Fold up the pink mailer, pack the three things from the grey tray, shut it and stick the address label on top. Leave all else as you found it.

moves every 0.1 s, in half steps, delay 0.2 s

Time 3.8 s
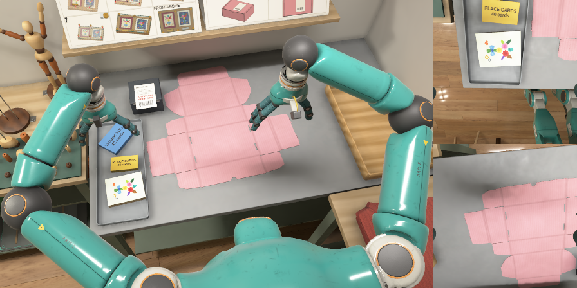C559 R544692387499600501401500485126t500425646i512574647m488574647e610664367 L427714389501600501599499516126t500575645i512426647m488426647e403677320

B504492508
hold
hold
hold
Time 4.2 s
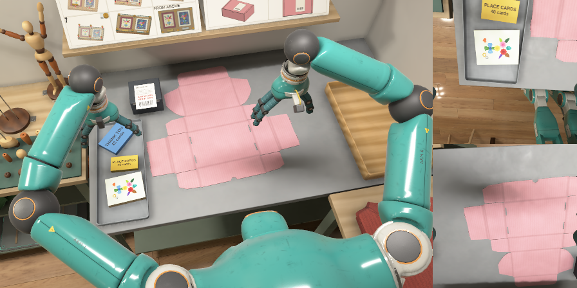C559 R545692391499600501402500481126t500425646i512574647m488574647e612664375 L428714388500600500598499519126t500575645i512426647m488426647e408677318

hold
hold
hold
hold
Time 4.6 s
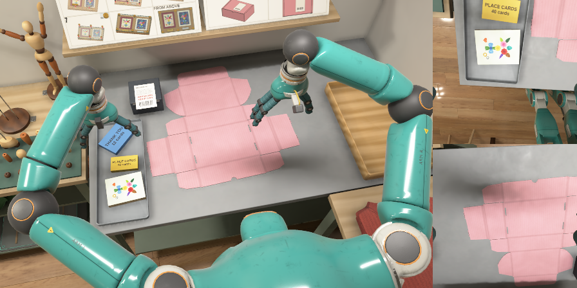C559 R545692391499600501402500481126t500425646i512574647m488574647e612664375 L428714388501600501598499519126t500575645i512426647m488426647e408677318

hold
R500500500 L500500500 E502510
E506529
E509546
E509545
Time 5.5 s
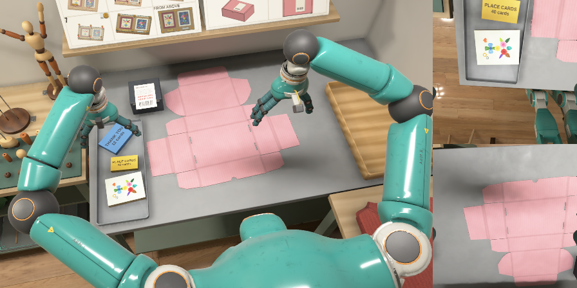C559 R545692391499600501402500481126t500425646i512574647m488574647e612664375 L428714388501600501598499519126t500575645i512426647m488426647e408677318

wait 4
L506502501500500498500
L517506505501498492500
L531510509502496486500e500502500
L543512511503494480500
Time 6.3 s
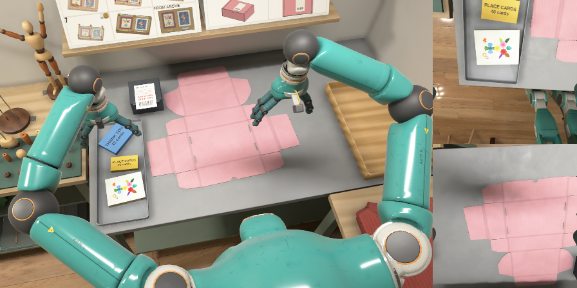C559 R545692391499600501402500481126t500425646i512574647m488574647e612664375 L428714388501600501598499519126t500575645i512426647m488426647e408677318

L555514511504492476500e500504500
L569514513503488470500e500504500
L581512513502484462500e502506502
L593510515499480455500e502512502
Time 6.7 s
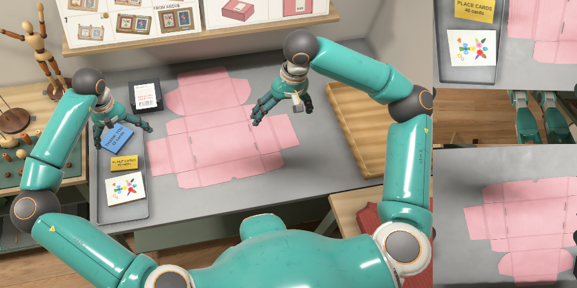C559 R545692391499600501402500481126t500425646i512574647m488574647e612664375 L438717390515599504596485523126t500575645i512426647m488426647e408678319

L599502514496476451500e501510504
L605498515491472446500e501514504
L607486518487466441500e499514504
L604472519480460438500e500512502
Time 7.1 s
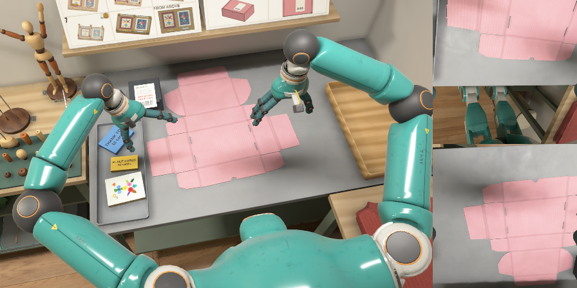C559 R545692391499600501402500481126t500425646i512574647m488574647e612664375 L458718394544589508582456536126t500575645i512426647m488426647e409680320

L598468522472456435500e501516504
L588460531465452431500e502516502
L572460540457446430500e502518502
L553464549449444431500e502518502
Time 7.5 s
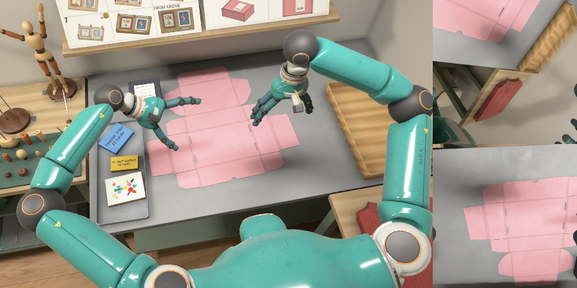C559 R545692391499600501402500481126t500425646i512574647m488574647e612664375 L481712399577562515541434563126t500575645i512426647m488426647e409682321

L535470558443442430500e502518502
L514482565436438433500e500518502
L495498566432438436500e498518500
L477512563431440438500e498514498
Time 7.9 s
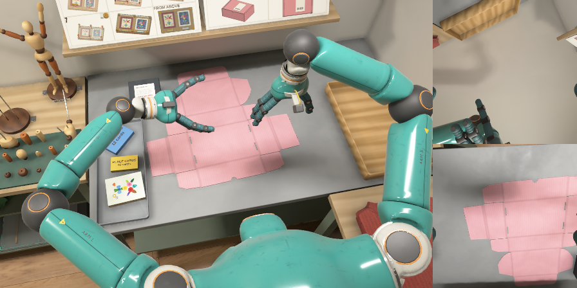C559 R545692391499600501402500481126t500425646i512574647m488574647e612664375 L494703411590526535478457588126t500575645i512426647m488426647e410686322

L464526557431442442500e499510496
L456542545432444446500e497508493
L450554530433446452500
L449558516436450459500
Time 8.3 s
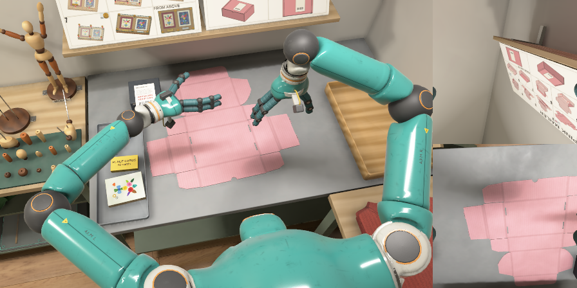C559 R545692391499600501402500481126t500425646i512574647m488574647e612664375 L489705425575511565435523572126t500575645i512426647m488426647e409689322

L449558502437452463500
L451560488442456468500e488494484
L459556477446462473500e488496484
L465556468449468475500
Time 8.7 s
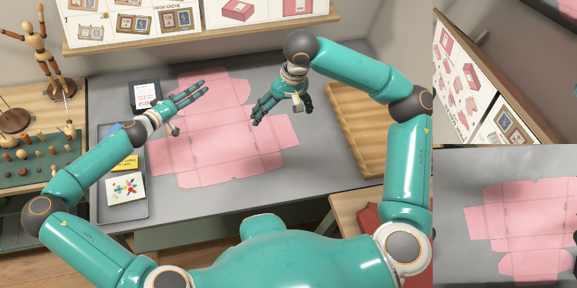C559 R545692391499600501402500481126t500425646i512574647m488574647e612664375 L477718429553525581433571521126t500575645i512426647m488426647e408688319

L472550463453470480500
L477546458456474483500
L481540456462478486500e492492485
L485536457465482488500e494496487
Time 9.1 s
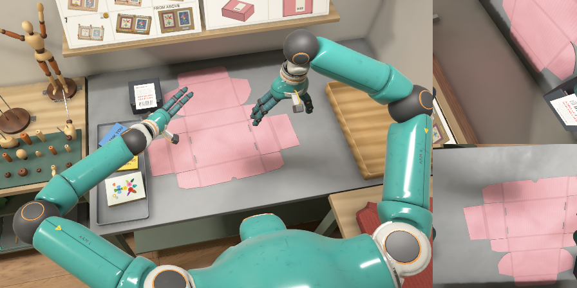C559 R545692391499600501402500481126t500425646i512574647m488574647e612665375 L469731423538547579449583476126t500575645i512426647m488426647e406687316

L490530460469486491500e496494489
L494526464475488494500
L496518473481490495500
L497514479487494496500
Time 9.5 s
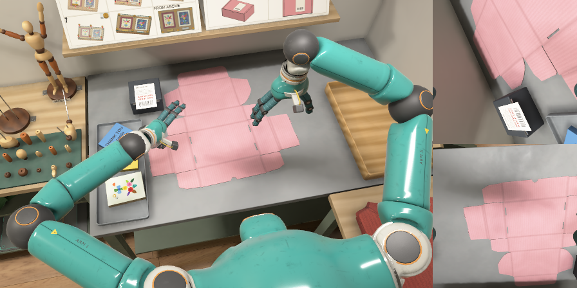C559 R545692391499600501402500481126t500425646i512574647m488574647e612664375 L466739413533563570463577448126t500575645i512426647m488426647e404685313

L498506489492498499500
hold
L500500500500500500500
hold
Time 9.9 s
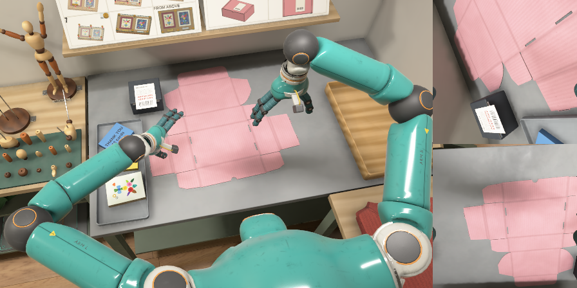C559 R545692391499600501402500481126t500425646i512574647m488574647e612664375 L465742408532569564469572438126t500575645i512426647m488426647e404685312

hold
R502510512501504504500e511500498
R503524531503510509500e523508498
R507544554505520517500
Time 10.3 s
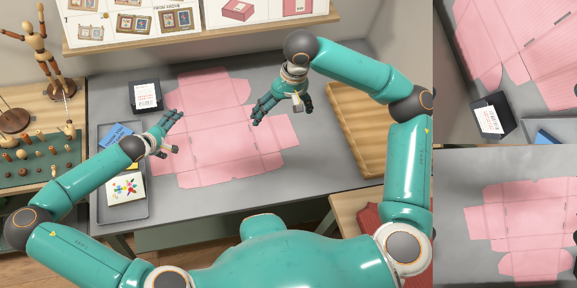C559 R545692391499600501402500481126t500425646i512574647m488574647e612664375 L465742408532569564469572438126t500575645i512426647m488426647e404685312

R510560573508526524500
R510568585510530528500
R511574591512532528500
R511574593512534528500
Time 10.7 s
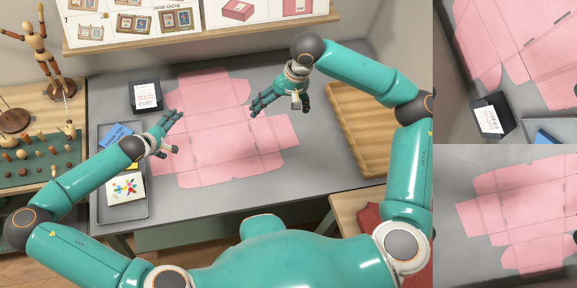C559 R545701402488599505401488494126t500425646i512574647m488574647e618670374 L465742408532569564469572438126t500575645i512426647m488426647e403685312

R511574591512534528500
R509576591511534530500
R509576591511534530500 L499502504
R509576591511532530500e510554491 L497506520
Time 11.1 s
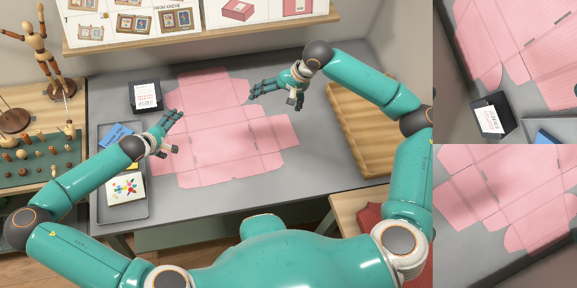C559 R547717422470594517407467516126t500425646i512574647m488574647e625682373 L465742408532569564469572438126t500575645i512426647m488426647e403685312

R509576593513532531500e503554492 L491514543
R509576595514534529500 L483526576
R507580592512534528500 L479540604
R506576588510532528500 L475540615
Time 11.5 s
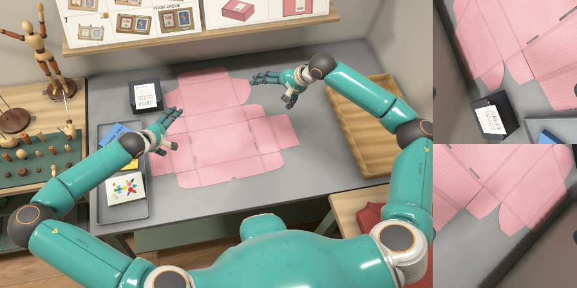C559 R548733443456583533423446534126t500425646i512574647m488574647e628694372 L464743413532569564469572438126t500575645i512426647m488426647e405686315

R507572582510530528500 L475540615
R505578570510526524500 L477552602
R503584557507520517500 L482564584
R500572536504514511500 L487564553
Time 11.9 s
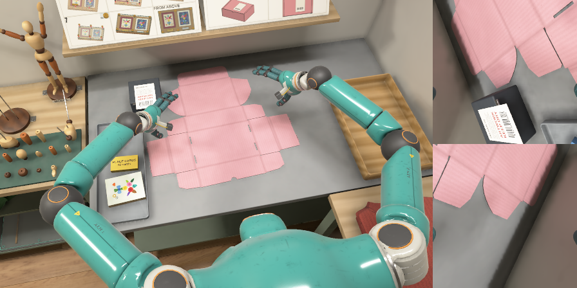C559 R550749462450571549446430546126t500425646i512574647m488574647e622708372 L459752437533570564469572438126t500575645i512426647m488426647e416695330

R497554518 L494554525
R497528506 L497532508
R498512500
hold
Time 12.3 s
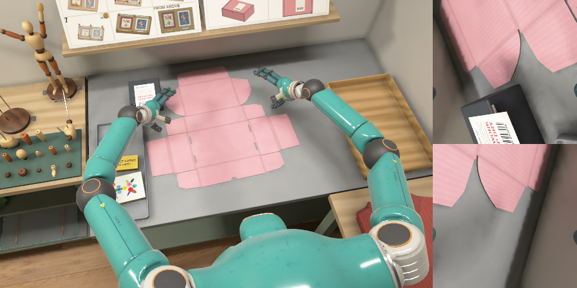C559 R550764471449565557457424549126t500425646i512574647m488574647e613717371 L456765449533570564469572438126t500575645i512426647m488426647e429708339

hold
R500510502 L498508500
R500518502 L496514499
R498526502 L496522499
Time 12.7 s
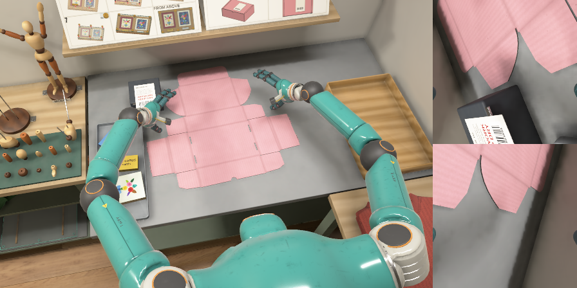C559 R550766471449565557457424548126t500425646i512574647m488574647e613718371 L456766449532569564469572438126t500575645i512426647m488426647e430709339

R498530502 L498524502
R498526502 L500520502
R502516498 L501512496
R505516481e530506491 L504512478e474492486
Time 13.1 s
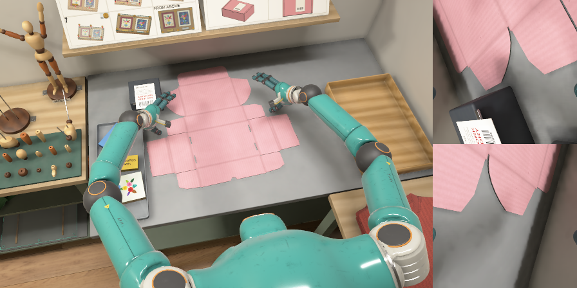C559 R549771471449565557457424549126t500426646i512574647m488574647e610720371 L455771449532569564469572438126t500575645i512426647m488426647e431711339

R507516461t500497499e560508482 L507510461
R509512447e567508475 L510508449t500505498
R510510441t500490496e563508472 L509506445t500507497
R510508441t500487495e558506471 L509506445t500509496
